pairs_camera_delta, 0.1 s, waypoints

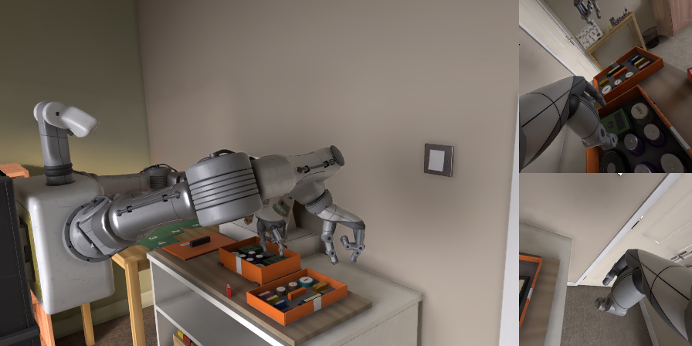R 201 199 1075, 4 98 21, 99 -7 14, 16, tips 15 28 134, 16 74 135, 7 47 81, -11 44 71. L 44 252 1485, 12 98 13, -65 -2 76, 42, tips 12 -11 134, 16 -91 136, 7 -47 80, -11 -44 71. Base. Camera 665, -4 -98 -21

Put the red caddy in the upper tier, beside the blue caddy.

R: position x=-1 y=+0 z=+0 grip=+1 thumb thumb_x=+0 thumb_y=+0 thumb_z=+0 index index_x=+0 index_y=+0 index_z=+0 middle middle_x=+0 middle_y=+0 middle_z=+0 ring ring_x=+0 ring_y=+0 ring_z=+1 | L: position x=-15 y=-3 z=-17 rotation rx=+0.1 ry=-6.4 rz=-0.6 grip=-3 thumb thumb_x=+0 thumb_y=-3 thumb_z=+0 index index_x=+0 index_y=+4 index_z=+0 middle middle_x=+0 middle_y=+0 middle_z=+0 ring ring_x=+0 ring_y=+0 ring_z=+0 | base forward=+0 left=+0 turn_left=+0.0
